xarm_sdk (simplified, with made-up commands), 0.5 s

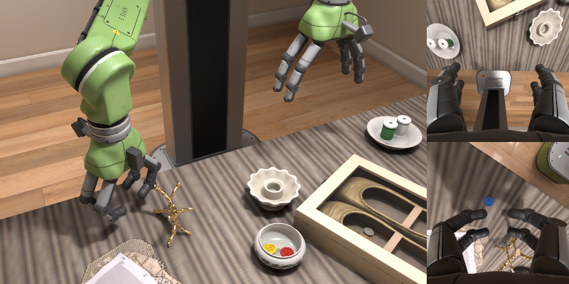R 541 -423 31, 0 1 -100, -50 87 1, 32, tips 18 -24 131, 18 24 130, -18 24 130, -18 -24 130. L 528 -43 166, 0 0 -100, 0 -100 0, 126, tips 18 74 147, 18 -74 147, -18 -74 147, -18 74 147. Camera 1059 -492 562, -71 32 -63, 41 91 0
right.set_servo_cartesian([541.4, -422.5, 31.0, 179.6, 0.2, -150.0])
right.set_gripper_position(213)
right.move_thumb(18.4, -23.9, 130.8)
right.move_index(18.4, 23.7, 130.5)
right.move_middle(-18.4, 23.7, 130.5)
right.move_ring(-18.4, -23.7, 130.5)
left.set_servo_cartesian([527.5, -43.1, 166.4, -179.9, 0.1, 0.0])
left.set_gripper_position(850)
left.move_thumb(18.4, 74.0, 146.6)
left.move_index(18.4, -74.1, 146.5)
left.move_middle(-18.4, -74.1, 146.5)
left.move_ring(-18.4, 74.1, 146.5)

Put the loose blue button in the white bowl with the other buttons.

right.set_servo_cartesian([543.3, -440.5, 31.8, 180.3, 0.0, -150.0])
right.set_gripper_position(215)
right.move_thumb(18.4, -23.5, 130.5)
right.move_index(18.4, 24.0, 130.7)
right.move_middle(-18.4, 24.0, 130.7)
right.move_ring(-18.4, -24.1, 130.7)
left.set_servo_cartesian([527.7, -43.0, 166.3, -179.9, 0.1, 0.0])
